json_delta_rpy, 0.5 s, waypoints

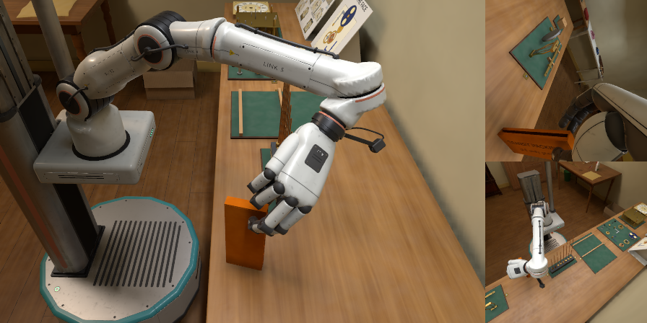R 540 -397 187, -56 13 -81, -22 -97 0, 37, tips 22 39 176, 34 97 177, 9 98 177, -14 58 92, -30 56 83. Base. Camera 497 -870 743, 0 74 -67, 100 1 1

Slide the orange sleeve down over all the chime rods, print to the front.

{"arm": {"position": {"x": -14.0, "y": 4.1, "z": -21.6}, "rotation": {"roll": 0.0, "pitch": -0.1, "yaw": 0.0}, "grip": 0.14, "thumb": {"thumb_x": 0.3, "thumb_y": 8.9, "thumb_z": -1.3}, "index": {"index_x": -0.5, "index_y": -7.1, "index_z": -0.2}, "middle": {"middle_x": 0.0, "middle_y": -7.9, "middle_z": -0.8}, "ring": {"ring_x": 0.2, "ring_y": -0.3, "ring_z": -0.8}, "little": {"little_x": 0.8, "little_y": 0.3, "little_z": -0.3}}, "base": {"forward": 0.1, "left": -0.1, "turn_left": 0.0}}
